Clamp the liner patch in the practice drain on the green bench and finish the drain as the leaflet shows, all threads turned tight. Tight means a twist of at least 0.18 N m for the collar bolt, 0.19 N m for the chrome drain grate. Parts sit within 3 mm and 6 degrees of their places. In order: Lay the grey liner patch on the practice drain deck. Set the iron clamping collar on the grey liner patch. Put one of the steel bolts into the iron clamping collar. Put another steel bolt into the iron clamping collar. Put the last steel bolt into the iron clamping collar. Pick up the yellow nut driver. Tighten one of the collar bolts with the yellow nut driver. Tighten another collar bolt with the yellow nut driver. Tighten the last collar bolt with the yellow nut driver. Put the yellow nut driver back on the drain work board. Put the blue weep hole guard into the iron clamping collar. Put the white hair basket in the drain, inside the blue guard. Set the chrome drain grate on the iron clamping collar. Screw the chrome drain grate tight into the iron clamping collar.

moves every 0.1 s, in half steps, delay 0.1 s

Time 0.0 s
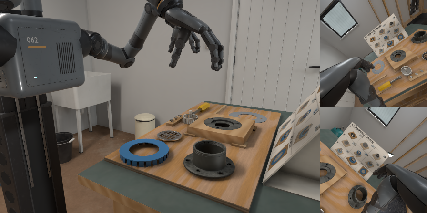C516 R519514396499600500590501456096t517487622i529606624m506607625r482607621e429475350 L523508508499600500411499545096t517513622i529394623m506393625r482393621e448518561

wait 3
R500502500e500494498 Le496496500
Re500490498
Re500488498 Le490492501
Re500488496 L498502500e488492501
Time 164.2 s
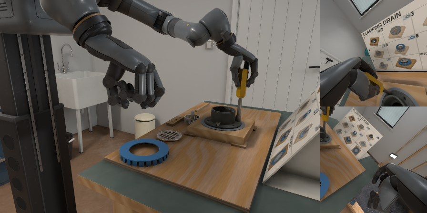C516 R486530351500600500597500475009t517529607i525564609m506544575r487540567e398434316 L567535441500600500400500509018t517471623i525439623m506434624r487460563e499473523

L492502499500608500500t502474490m500516494r500500497e496436540
L496504502500596500500t502475491i499511496m500515494r500500497e506436519
L500504504500580502500t502477492i499511497
L500504504500574502500t501479493i499509497m500513495r500499498
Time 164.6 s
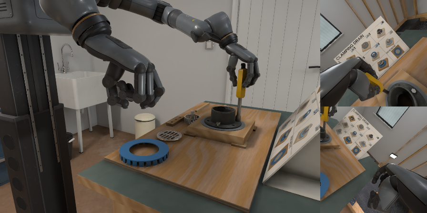C516 R486530351500600500597500475009t517529607i525564609m506544575r487540567e398434316 L566535441500600501432500574018t517471623i525439624m506434625r487460559e500460528

L498504504500572502500t501480493
L498504504500572502500t501481494r500499499
L498502502500574502500t501482494i499508497m500512495r500499499e513532467
L500502504500584502500m500512496r500499499e517552449
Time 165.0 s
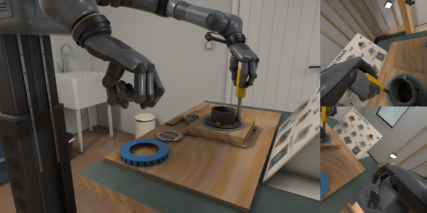C516 R486530351500600500597500475009t517529607i525564609m506544575r487540567e398434316 L566535442501600501472500596018t517472623i525439624m506434625r487459558e502458525

L499502506500600502500r500499499
L500502504500610502500t501479494r500499499
L502500502500608500500t501478493i499509497m500513495
L500500500502574502500
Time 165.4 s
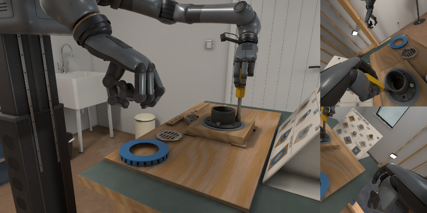C516 R486530351500600500597500475009t517529607i525564609m506544575r487540567e398434316 L566535443501600499549500587018t517472623i525439624m506434625r486457556e509467504

L498500498502532502500
hold
hold
L500500502500498500500t501482495i499507498m500510496
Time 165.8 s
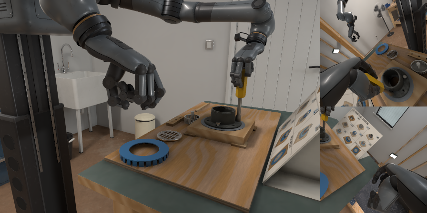C516 R486530350500600500597500475009t517529607i525564609m506544575r487540567e398434316 L566535443500600500568500574018t517472623i525439624m506434625r486457556e510467498

L500500500500496500500t500492498i500503499m500505498
L500500498500492500500t500501500i500499500m500499500
L500500498500486500500
L498502498500472500500t500501500i500498500m500499500
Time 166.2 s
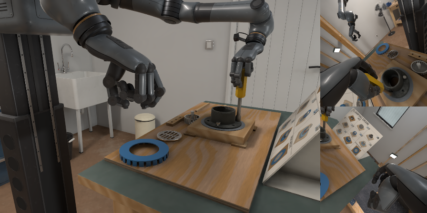C516 R486530351500600500597500475009t517529607i525564609m506544575r487540567e398434316 L566535443500600500565500576020t517473623i525439624m506433625r486457556e510467499

L498502500500456500500t500502500i500498500m500498500e487496555
L500502500500430500500t500504500i501495500m500496500r500500501
L500500498500408500500t500504500i501492501r500501502
L498500496498404500500t501504500i501491500r500501506
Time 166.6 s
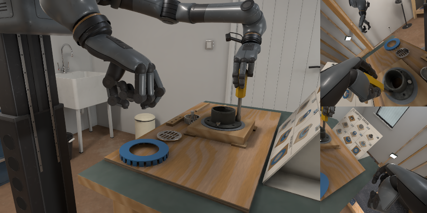C516 R486530351500600500597500475009t517529607i525564609m506544575r487540567e398434316 L566535443500600501528499596028t517477623i525434624m506430625r486457556e505466516

L500498496498410500500t500501500i500495500e472472568
L500500496498416500500t500499500i500499500r500501506
L502500496498422498500r500501505e481488536
L502500496498426498500r500501504
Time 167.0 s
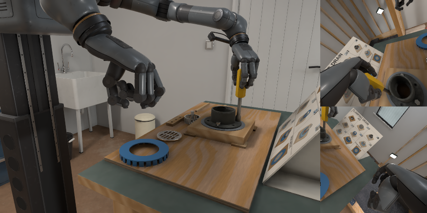C516 R486530351500600500597500475009t517529607i525564609m506544575r487540567e398434316 L566535442500600501471499596034t517479623i526428624m506429625r487459562e501462525

L504498496498422498500
L504498498498418498500
L502498498498414498500r500500501
L504498498498404498500
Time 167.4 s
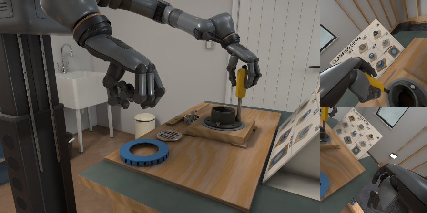C516 R486530351500600500597500475009t517529607i525564609m506544575r487540567e398434316 L566535442500600501424499565032t517478623i526429624m506429625r487460566e498465529

L504500498498396500500
L506500499498392500500
L506498499500392500500
L504498500502392500500e521542406
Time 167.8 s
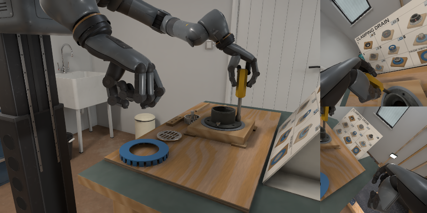C516 R486530351500600500597500475009t517529607i525564609m506544575r487540567e398434316 L567535441500600499401500488032t517478623i526429624m506429625r487459567e500480516

L502500500502392500500
L502500500502392502500
L500500502502404502500e511516401
L498500502502442502500
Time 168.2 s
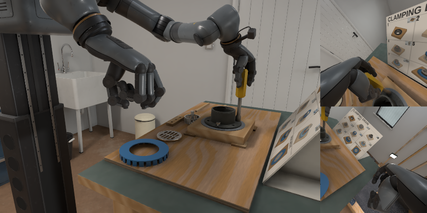C516 R486530351500600500597500475009t517529607i525564609m506544575r487540567e398434316 L568535441500600499438499422032t517478623i526429624m506429625r487459567e503486495

hold
hold
L498498502500500500500
hold
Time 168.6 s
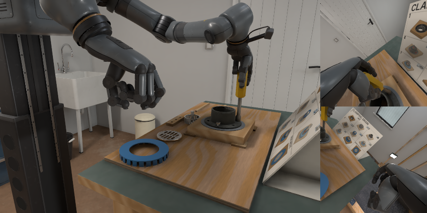C516 R486530351500600500597500475009t517529607i525564609m506544575r487540567e398434316 L568535442500600500452500412032t517478623i526429624m506429625r487459567e503486492

L500500498t500498500i500502500m500504499
L500502498500502500500t500492500i499508500m500506499
L500500498500506500500t500491500i500504500
L500500500500516500500t500497500i500504500m500505500
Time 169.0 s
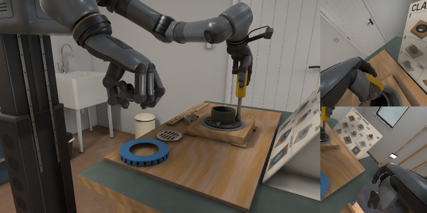C516 R486530351500600500597500475009t517529607i525564609m506544575r487540567e398434316 L568535441500600500451500413025t517474623i525433625m506432624r487459567e503486493

L500500502500532500500t500501500i500499500m500501500
L500500502502564500500t501488497i500506499m500507498r500500498
L498500500502594500500t502475491i499512496m500511495r500500497e492476592
L496502498500606500500t503468487i499515495m500515493
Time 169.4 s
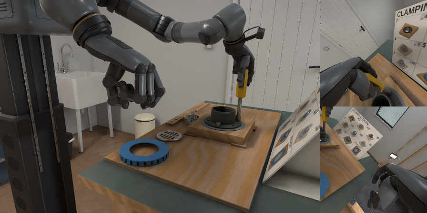C516 R486530351500600500597500475009t517529607i525564609m506544575r487540567e398434316 L568535441500600501424500435020t518472623i525436624m506433625r487459566e502483505

L496502498500610500500t502471488m500516492r500500497
L496500498500612500500t502471489i499514496m500518493r500500497e482454591
L496502500500610500500t502472489
L494502499500612500500t502473489m500517493r500500497
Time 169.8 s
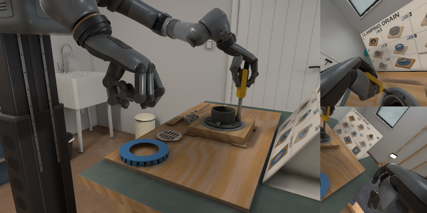C516 R486530351500600500597500475009t517529607i525564609m506544575r487540567e398434316 L567535441500600501401500511018t517470623i525437624m506433625r487459562e498474523

L494504499500608500500t502475491i499512496e496432542
L496504502500594500500t502477492i499510496m500515494r500500497
L499504506500580502500t501479493i499509497m500514495r500499497
L500504504500574502500t501480493m500513495
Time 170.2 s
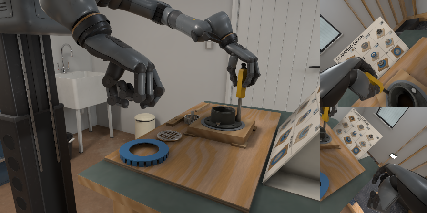C516 R486530351500600500597500475009t517529607i525564609m506544575r487540567e398434316 L566534441501600501428500569018t517470623i525438624m506433625r487459559e498464528

L500504504500570502500t501481494i499508498
L498504504500572502500r500499499
L498504502500574502500t501480493i499509497
L500502502500586502500
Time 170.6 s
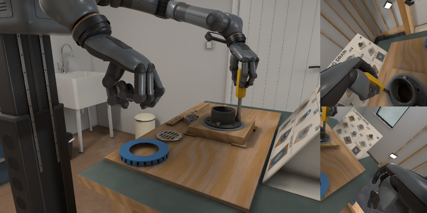C516 R486530351500600500597500475009t517529607i525564609m506544575r487540567e398434316 L566534442501600501479500598019t517470623i525437624m506433625r487458557e502461523

L502502504500598502500
L502502504500606502500
L502502502500608502500t501478493m500514494
L498500500500576502500
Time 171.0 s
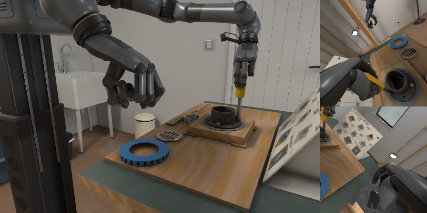C516 R486530351500600500597500475009t517529607i525564609m506544575r487540567e398434316 L566535443501600500548500588018t517471623i525438624m506433625r486458557e509466504

hold
L498500500502508500500
L498502502
Lt501480493r500499500
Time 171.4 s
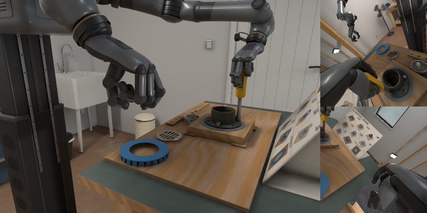C516 R486530350500600500597500475009t517529607i525564609m506544575r487540567e398434316 L566535443500600500568500573018t517470623i525438624m506433625r486458557e510466498

Lt500487497i500505499m500509497
L500502498500498500500t500495499i500502500m500504499r500500499
L500502498500496500500t500501500i500499500m500499500r500501500
L500502500500492502500
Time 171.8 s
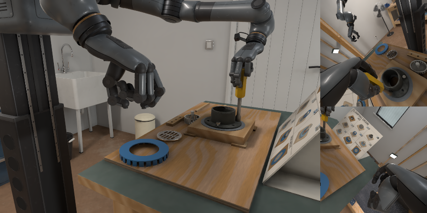C516 R486530351500600500597500475009t517529607i525564609m506544575r487540567e398434316 L566535443501600500568500574020t517471623i525437624m506433625r486457556e510466498

L500502500500486502500t500501500i500498500m500498500
L500502500500474500500t500501500i500498500m500498500
L498500500500460500500t500504500i501495500m500496500r500500501
L498500498500436500500t500505500i501493500r500501502e479494576
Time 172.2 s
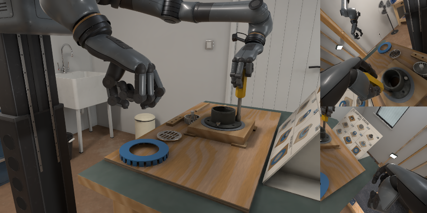C516 R486530351500600500597500475009t517529607i525564609m506544575r487540567e398434316 L566535443500600501556499583024t517474623i525435624m506430625r487458556e509467505

L500498496498412500500m500499499r500502506
L500498498498404500500t500502500r500502508
L500500498500408500500m500501500e471468572
L500500496500414498500r500500504
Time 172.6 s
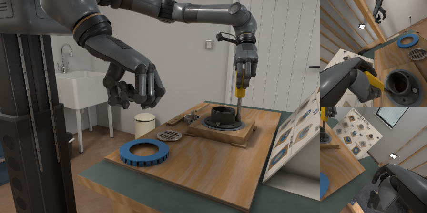C516 R486530351500600500597500475009t517529607i525564609m506544575r487540567e398434316 L566535443500600501497499600033t517478623i526428624m506428624r487460563e503463522

L502500496498420498500r500500502
L502500496498426498500e479502530
L502500498498426498500r500500501
L502498498496422498500
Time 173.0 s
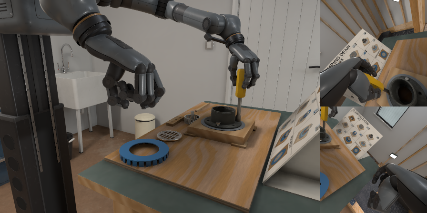C516 R486530351500600500597500475009t517529607i525564609m506544575r487540567e398434316 L566535442500600501449499586033t517478623i526428624m506429625r487460566e500460528

L502498498496418498500
L504498498498408500500
L506498497500400500500
L506500497500396500500
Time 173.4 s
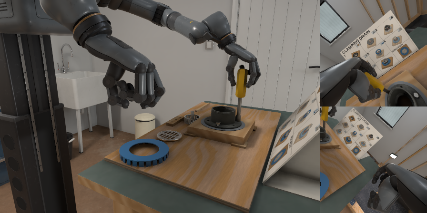C516 R486530351500600500597500475009t517529607i525564609m506544575r487540567e398434316 L566535442499600500409500542033t517478623i526428624m506429625r487460567e498469528

L504500498500396500500
L504500500500394500500e522540416
L504498500500394500500
L502498500502394500500
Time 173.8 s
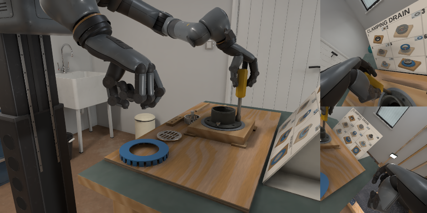C516 R486530351500600500597500475009t517529607i525564609m506544575r487540567e398434316 L567535441500600499406499467033t517478623i526428624m506429625r487460567e501479514

L500500500502400502500
L498500500502434502500
L498500500502474502500
hold
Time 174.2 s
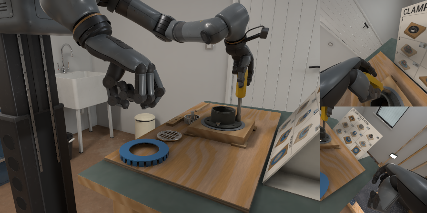C516 R486530350500600500597500475009t517529607i525564609m506544575r487540567e398434316 L568535441500600500447500415033t517478623i526428624m506429625r487460567e503485494

hold
hold
hold
L500502498500502500500t500496500i500504500m500505500
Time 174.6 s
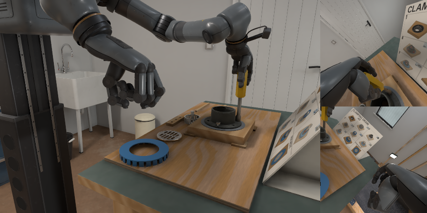C516 R486530351500600500597500475009t517529607i525564609m506544575r487540567e398434316 L568534442500600500448500415033t517478623i526428624m506429625r487460567e503485494

L500500498500506500500t500490500i499509500
L500500500500514500500t500496500i499509500m500505499
L500500502500528500500t500501500i500504500m500503500e501490530
L500500502502560500500t501496499m500504499
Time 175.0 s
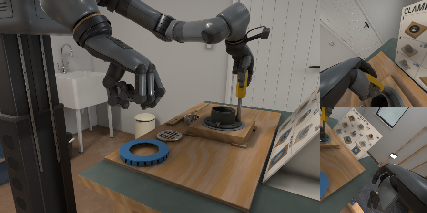C516 R486530351500600500597500475009t517529607i525564609m506544575r487540567e398434316 L568535441500600500441500419023t517474624i525436625m506432625r487460567e503484497

L498500500502590500500t502481495i500506498m500508497r500499498
L496500500500604500500t503469489i499512495m500513494r500500497e487466599
L496502500500610500500t503469488i499513495m500516493
L496502498500610500500t502471488i499513495m500518492r500500497
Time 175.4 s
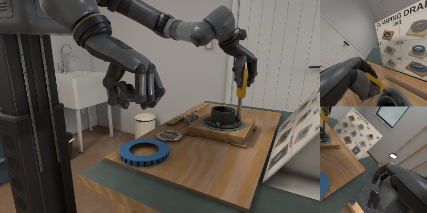C516 R486530351500600500597500475009t517529607i525564609m506544575r487540567e398434316 L568535441500600501407500462018t518470623i525438624m506433625r487459565e502480511

L494502497500608500500t502472489m500518493r500500497e481450571
L494502499500608500500t502473489i499512496m500517493r500500497
L496502500500604500500t501475491i499511497r500500497
L496504502500592502500t501476491i499510497m500516494e506440517
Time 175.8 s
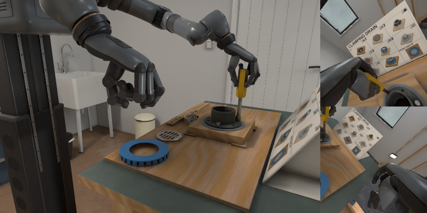C516 R486530351500600500597500475009t517529607i525564609m506544575r487540567e398434316 L566535441500600501413499549017t518470623i525438623m506433625r487460561e498467528

L498504504500580502500t501477492m500515494r500499497
L500504504500572502500t500479493i499509497m500514495
L500504504500570502500t500480493i499508497
L498504504500570502500r500499499
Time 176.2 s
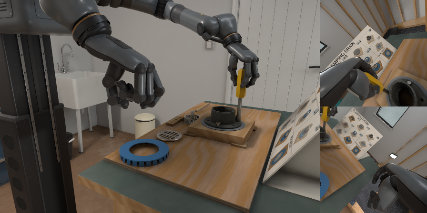C516 R486530351500600500597500475009t517529607i525564609m506544575r487540567e398434316 L566534441500600501449499586018t518470623i525438624m506433625r487459558e500459527

L498502502500572502500t500481494m500513495e513528469
L500502502500584502500t500480493m500514495r500499499e517550449
L500502504500598502500
L502502504500608502500t501478493
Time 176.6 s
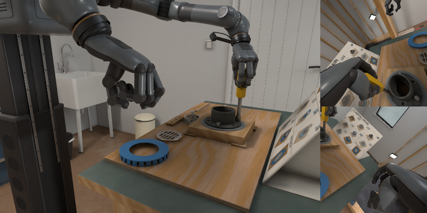C516 R486530351500600500597500475009t517529607i525564609m506544575r487540567e398434316 L566535442501600501500499600018t517470623i525438624m506433625r487458557e503464521

L502502502500608502500
L500500500500578502500
L498500498500536502500
hold
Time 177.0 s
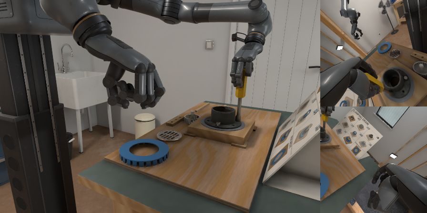C516 R486530351500600500597500475009t517529607i525564609m506544575r487540567e398434316 L566535443500600499565500576018t518470623i525438624m506433625r486457556e510467500

hold
L500502500500498500500t499481494m500513495
L500502498500494500500t500491498i500503499m500506498
L500502498500490500500t501500500i500499500m500501500
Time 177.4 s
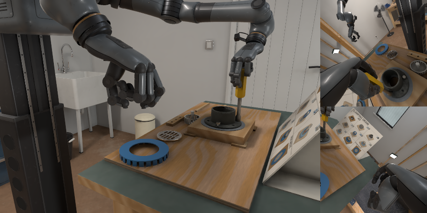C516 R486530351500600500597500475009t517529607i525564609m506544575r487540567e398434316 L566535443500600500567500574018t517470623i525438624m506433625r486457556e510467499

L500502498500486500500t501501500m500499500
L498502498500474500500t500501500i500498500m500498500
L498502500500456500500t500501500i500498500m500498500e487496557
L500500500500428500500t500503500i500496500m500496500
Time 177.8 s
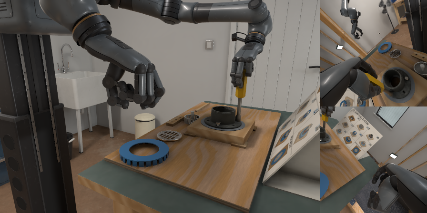C516 R486530351500600500597500475009t517529607i525564609m506544575r487540567e398434316 L566535443500600500555499584023t518473623i525436624m506431625r486457556e508467506

L500500498498406500500t500505500i501494501r500500504
L500500496498404500500t499506500i501493501m500499499r500501505
L500500498498410500500t499503500r500502509e472472568
L500498496498414500500i500498500
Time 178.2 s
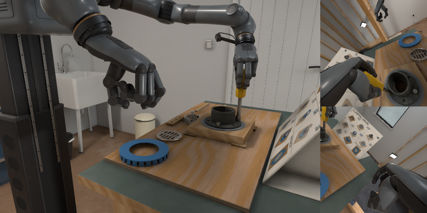C516 R486530351500600500597500475009t517529607i525564609m506544575r487540567e398434316 L566535443500600501494499600033t517478624i526429625m506428625r487458561e502464523

L502500496498420500500t500499500e478488538
L502500496498424500500i500501500
L502500496498424498500r500500501
L504498498498418498500
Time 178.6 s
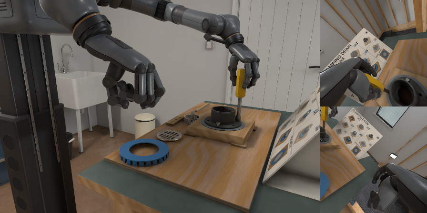C516 R486530351500600500597500475009t517529607i525564609m506544575r487540567e398434316 L566535442499600501441499580033t517478624i526428625m506429624r487460566e498463529

L504498498498412498500
L504496498498404498500
L504498496498396498500
L504500498500392500500
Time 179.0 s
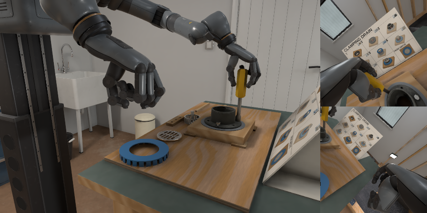C516 R486530351500600500597500475009t517529607i525564609m506544575r487540567e398434316 L566535442500600499404500527032t517478624i526429625m506429624r487460567e498474524

L506500501500392500500
L504498500500392500500e523540406
L504498500502392500500
L502498500502394502500
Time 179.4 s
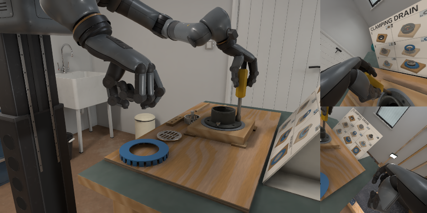C516 R486530351500600500597500475009t517529607i525564609m506544575r487540567e398434316 L567535441500600499409500459032t517478624i526429625m506429624r487460567e501482511

L500500500502404502500
L498500500502442502500
L496500500502478502500
L498500502
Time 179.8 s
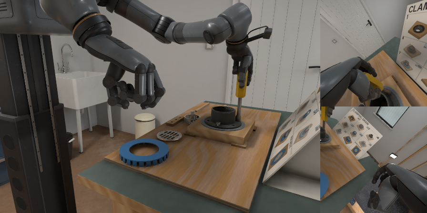C516 R486530350500600500597500475009t517529607i525564609m506544575r487540567e398434316 L568535441501600500451500413032t517478624i526429625m506428624r487460567e502487492

hold
hold
L500500500500502500500t500495500i500505500m500505500
L500500500500506500500
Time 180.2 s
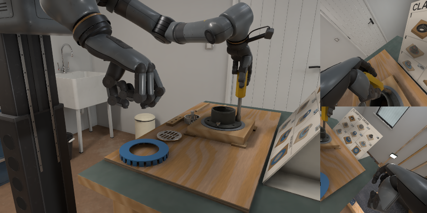C516 R486530351500600500597500475009t517529607i525564609m506544575r487540567e398434316 L568535442500600500453500412032t517478624i526429625m506429624r487460567e502487492

L500500500500516500500i500505500m500505500e502492518
L500500500500530500500t500496500i500505500m500502500
L500500500500560500500t500495499i500502499m500503499
L498500500500592500500t501483495i499507498m500509497r500500497
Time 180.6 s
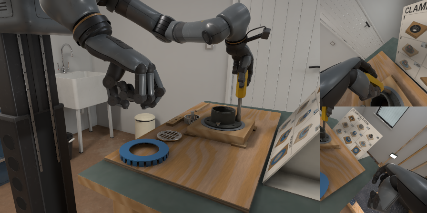C516 R486530351500600500597500475009t517529607i525564609m506544575r487540567e398434316 L568535441500600500438500421023t517473624i525435625m506432625r487460567e502485499

L496500500500606500500t502472490i499512496m500514494e488468603
L496500498500610498500t503471488i499513495m500516493r500500497
L496500498500612500500t503471488i499514495m500518492r500500497
L494502497502612500500t503472489r500500497e483450577
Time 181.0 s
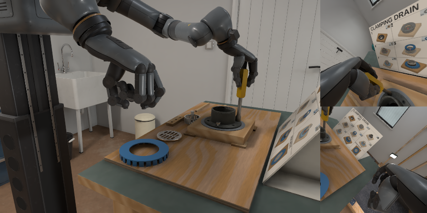C516 R486530351500600500597500475009t517529607i525564609m506544575r487540567e398434316 L567535441500600500403500477018t517470623i525437624m506433625r487460564e500480515

L494502499500612500500t502473490i499513496m500518493r500500497
L494502499500610500500t502474490i499512496m500517493r500500497e496436544
L496504502500596500500t502476491
L500504504500580502500t501477492i499510497m500516494r500499497
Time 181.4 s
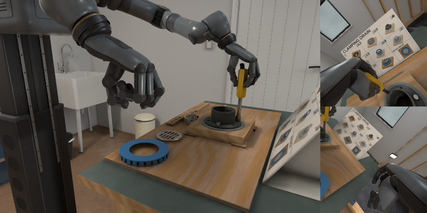C516 R486530351500600500597500475009t517529607i525564609m506544575r487540567e398434316 L566535441500600501422500562018t518470623i525438624m506433625r487460560e498465528

L500504504500574502500t501479492i499509497m500515494
L500504504500572502500t501480493m500514495
L498504504500572502500r500499499
L498502502500574502500t501479493
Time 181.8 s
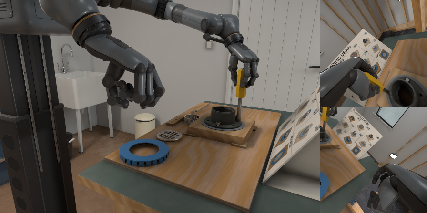C516 R486530351500600500597500475009t517529607i525564609m506544575r487540567e398434316 L566535442501600501459499591018t518470623i525438624m506433625r487459557e500460527

L500502502500584502500
L500502504500598502500
L500502504500608502500
L502502502500610502500
